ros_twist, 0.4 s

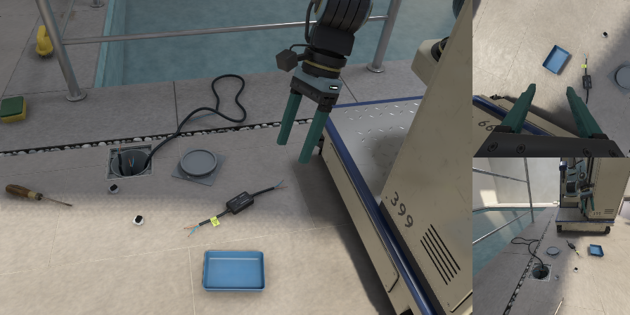R 548 -13 300, 29 27 -92, 31 -93 -18, 58. Camera 732 448 759, -12 -70 -71, -99 17 0

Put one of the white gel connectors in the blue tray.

twist: {linear: {x: 0.200, y: -0.066, z: -0.078}, angular: {x: -0.22, y: 0.20, z: -0.32}}
gripper: {position: 0.046}
